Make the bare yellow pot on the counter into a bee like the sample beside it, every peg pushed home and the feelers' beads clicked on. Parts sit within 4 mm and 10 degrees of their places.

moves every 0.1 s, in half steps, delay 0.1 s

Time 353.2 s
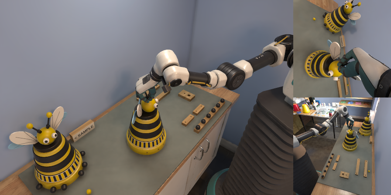C539 R500653431516595528402518496001t515538624i524550625m506558625r489543556l478542551e588629441

R504500503
R504504505
R504508505
R503512505
R502496499500500500500
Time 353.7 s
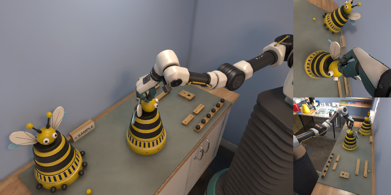C539 R500653432515595528401517496001t515538624i524550625m506558625r489543556l478542551e588630441

R504496498
hold
hold
hold
hold
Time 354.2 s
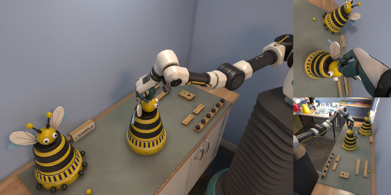C539 R500653432515595528402517496001t515538624i524550625m506558625r489543556l478542551e588630441

R505488496499500498500
R503482492
R504482494
hold
R504494498
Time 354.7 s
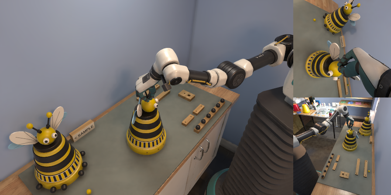C539 R500651431516595528402518496001t515538624i524550625m506558625r489543556l478542551e588627440

hold
hold
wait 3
R503498501
R499498503498502496500
R498500505495504494500t499513495i500499500
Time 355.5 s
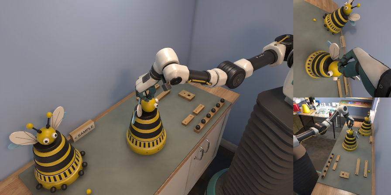C539 R500652431517595527402519496001t515538624i524550625m506558625r489543556l478542551e587626441

R500500504
hold
R504500500
Rt499511497m500491496
R504498500t499508498i499500500m500492497
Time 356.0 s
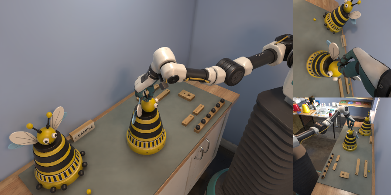C539 R500652432519595525402521497001t515538624i524550625m506558625r489543556l478542551e587625442

R504498500t499509497
R504500500m500491496
hold
R504498500
R504498500
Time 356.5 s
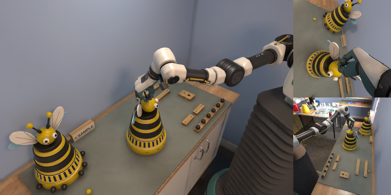C539 R500653432519595525402521497002t515538624i523551625m507558625r489543556l478542551e587626442

R504500500
Rt499510497m499491496
R504498500t499511497i500499500
R504500500t500511496
Ri500498499m499490495
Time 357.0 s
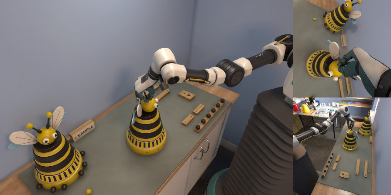C539 R500653432519595525402520497002t515538624i524551626m506558625r489543556l478542551e587626442

R504502503t500512496m500489495
R504496498t500513496i499497499m500489495
Ri499498499
Rt499513495m499490495
hold
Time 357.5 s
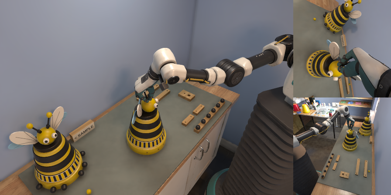C539 R500653432519595525402521497001t516538624i524551625m506558625r489543556l478542551e587626442

hold
hold
R505488496
R504482494
R504482494
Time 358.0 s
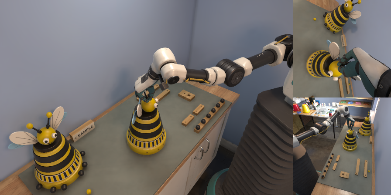C539 R500652432519595525402521497001t516538624i524551625m506558625r489543556l478542551e587625442

hold
hold
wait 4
R505498497
R509500496499498503500
R512502497
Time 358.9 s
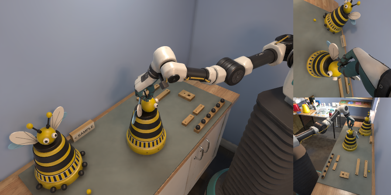C539 R500651431519595525402521497001t516538624i524551625m506558625r489543556l478542551e587624441

R508500498
R504498500
R503498501
R504500500
R504500500
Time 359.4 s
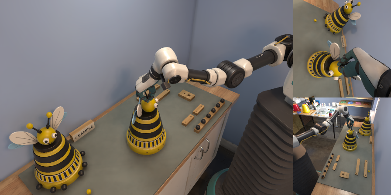C539 R500652431518595525402520496001t516538624i524551625m506558625r489543556l478542551e587628441

R504500500
hold
R504498500
R504498500
R504500500
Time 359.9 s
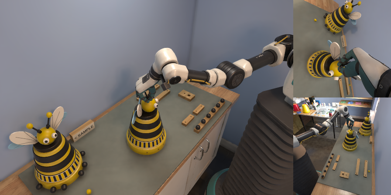C539 R501653431518595525402520496001t516538624i524551625m506558625r489543556l478542551e587628441

hold
R504498500
R503498501
hold
R504500500
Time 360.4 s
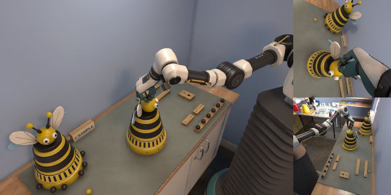C539 R501653431518595525402520496001t516538624i524551625m506558625r489543556l478542551e587629442

hold
R504502500
R504496498
hold
hold
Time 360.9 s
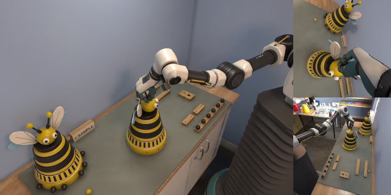C539 R501653431518595525402519496001t516538624i524551625m506558625r489543556l478542551e587629442

hold
hold
hold
R504498500
hold
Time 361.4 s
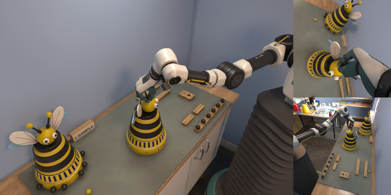C539 R501653431518595525402520496001t516538624i524551625m506558625r489543556l478542551e587629442

R503500501
hold
hold
hold
hold
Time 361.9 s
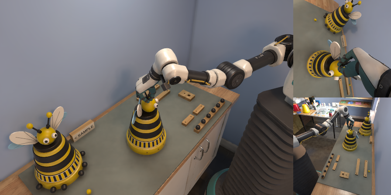C539 R501653432518595525402519496001t516538624i524551625m506558625r489543556l478542551e587629442

R504498498
Rt498513495m500489495
R504496498
R502494499
hold
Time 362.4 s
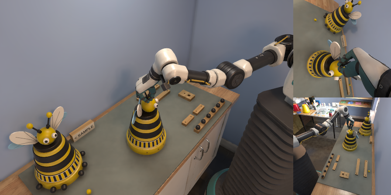C539 R501653431518595525402520496001t515538624i524551625m506558625r489543556l478542551e587628442

R504492498
R506492499
hold
R504498500
R504500500
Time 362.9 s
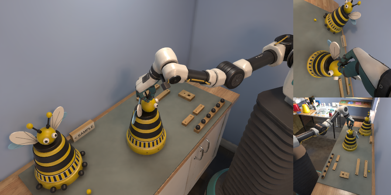C539 R501653432518595525402520496001t515538624i524551625m506558625r489543556l478542551e587628442

hold
R503500501
R503500501
R504502503
R504502500
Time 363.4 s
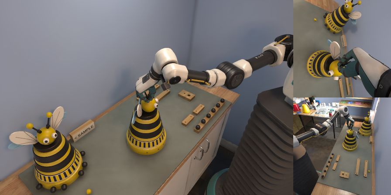C539 R501653432518595525402519496001t515538624i524551625m506558625r489543556l478542551e587629442

R504500500
R505498497
hold
R506498495
R506496493
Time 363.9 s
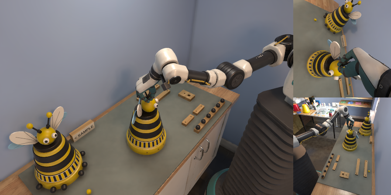C539 R501653432518595525402519496001t515538624i524551625m506558625r489543556l478542551e588629442

R504498494
R503496496
R501494497
hold
R502496499
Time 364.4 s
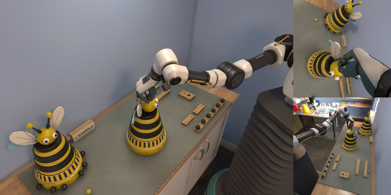C539 R501653431518595525402520496001t515538624i524551625m506558625r489543556l478542551e588629441

R504500500
R504500500
R504500500
R504500500
R504502503
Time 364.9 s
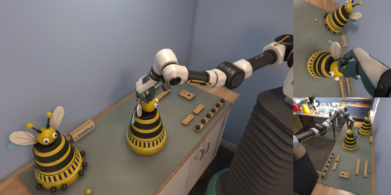C539 R501654431518595525402519496001t515538624i524551625m506558625r489543556l478542551e588629441

hold
hold
R503498501
R498496501
hold
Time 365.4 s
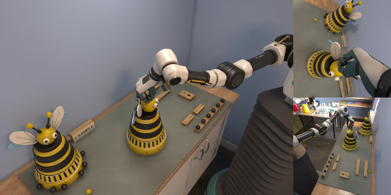C539 R501654431518595525402519496001t515538624i524551625m506558625r489543556l478542551e587629441

R501494502
R505492502
R504492500
R504492498
hold
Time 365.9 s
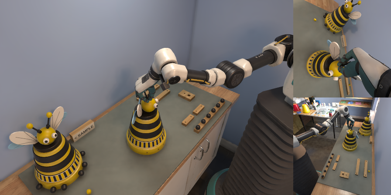C539 R500653432518595525402520496001t515538624i524551625m506558625r489543556l478542551e587628442

R506496499
R504498500
R504500500
R503500501
R504502500
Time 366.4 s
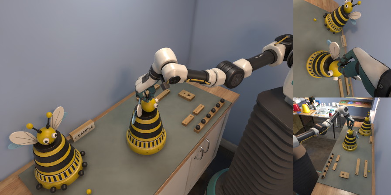C539 R500653432518595525402520496001t515538624i524551625m506558625r489543556l478542551e587628442

R505500502
R505502502
R504502500
R504500498
R506498499
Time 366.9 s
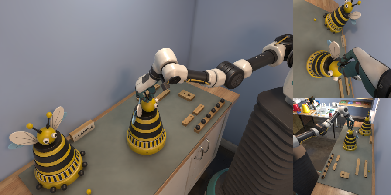C539 R500653432518595525402519496001t515538624i524551625m506558625r489543556l478542551e587629442

R507498501
R505498502
R505500502
hold
R504502500
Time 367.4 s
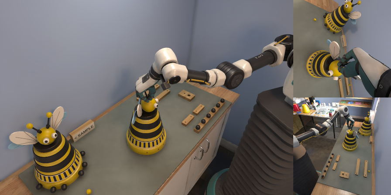C539 R500653432518595525402519496001t515538624i524551625m506558625r489543556l478542551e587629442

R504500500
R506498499
Rt500513496
hold
R504500500
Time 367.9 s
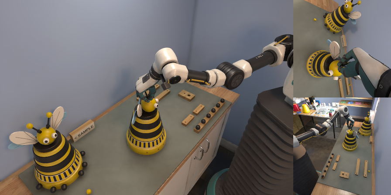C539 R501653432518595525402519496001t515538624i524551625m506558625r489543556l478542551e587629442

hold
hold
hold
R507498497
hold
R508498494
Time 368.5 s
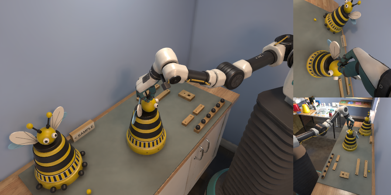C539 R501653432518595525402519496001t515538624i524551625m506558625r489543556l478542551e587630442

R506496495
hold
R504494494
R501494493
R502496495
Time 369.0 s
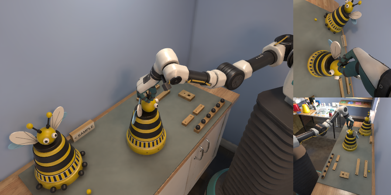C539 R501653431518595525402520496001t516538624i524551625m506558625r489543556l478542551e588629441

hold
R504500500
R505500502
R504502503
hold
